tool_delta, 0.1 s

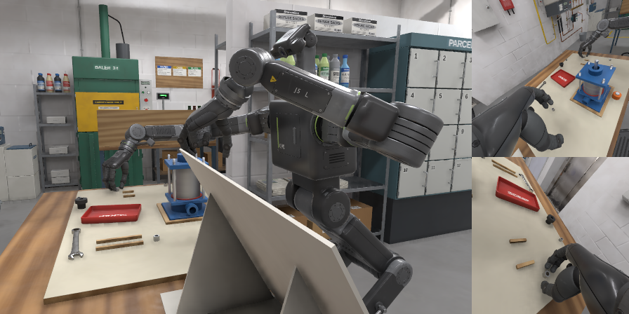R -444 314 1219, -3 100 -6, -48 -7 -88, 24, tips 15 27 124, 23 66 125, 6 66 125, -10 40 66, -22 39 60. L -61 110 749, 6 94 34, 99 0 -16, 62, tips 15 -8 124, 23 -86 126, 7 -85 125, -10 -40 66, -22 -39 59. Base. Camera 343, 0 16 99, 100 -1 0

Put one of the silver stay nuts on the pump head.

R500500503500500500501t500500500i500500500m500500500r500500500l500500500 L500500500500500500499t500501500i500500500m500499500r500500500l500500500 B500500500
